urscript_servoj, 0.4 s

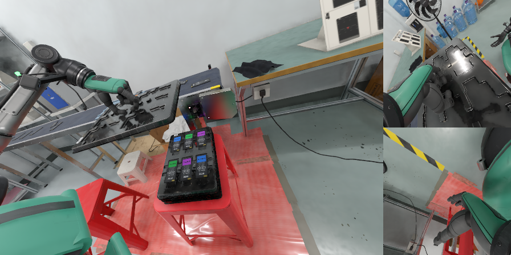R joints -23 16 -10 97 -25 19 -153, 316 -164 330, 92 38 10, 5 14 -99, 96, tips 15 -12 123, 21 106 124, 4 106 125, -13 107 122, -28 104 102. L joints 108 113 -53 100 132 -93 -54, 409 484 851, 0 0 -100, -61 79 0, 9, tips 17 -30 107, 18 -64 107, 6 -45 63, -10 -43 56, -22 -42 51. Torso joints 7. Base. Head 42 16. Camera 296 63 999, 47 64 -60, 58 -74 -34
servoj([-0.4065, 0.2736, -0.1721, 1.6844, -0.4318, 0.3333, -2.6625]) # right
rq_move(0) # right
set_thumb([0.015, -0.012, 0.123]) # right
set_index([0.021, 0.106, 0.124]) # right
set_middle([0.004, 0.106, 0.125]) # right
set_ring([-0.013, 0.107, 0.122]) # right
set_little([-0.028, 0.104, 0.102]) # right
servoj([1.8812, 1.9647, -0.9279, 1.7425, 2.2999, -1.6308, -0.9349]) # left
rq_move(231) # left
set_thumb([0.017, -0.030, 0.107]) # left
set_index([0.018, -0.064, 0.107]) # left
set_middle([0.006, -0.045, 0.063]) # left
set_ring([-0.010, -0.043, 0.056]) # left
set_little([-0.022, -0.042, 0.051]) # left
set_torso([0.007])
set_base([0.000, 0.000, 0.0000])
set_head([0.7337, 0.2806])

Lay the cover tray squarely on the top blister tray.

servoj([1.9122, 2.1111, -1.1310, 1.9276, 2.3423, -1.5055, -1.0951]) # left
rq_move(255) # left
set_thumb([0.019, -0.038, 0.102]) # left
set_index([0.020, -0.055, 0.103]) # left
set_middle([0.007, -0.045, 0.063]) # left
set_ring([-0.010, -0.043, 0.055]) # left
set_little([-0.021, -0.042, 0.051]) # left
set_base([0.000, 0.000, -0.0005])
set_head([0.7321, 0.2814])
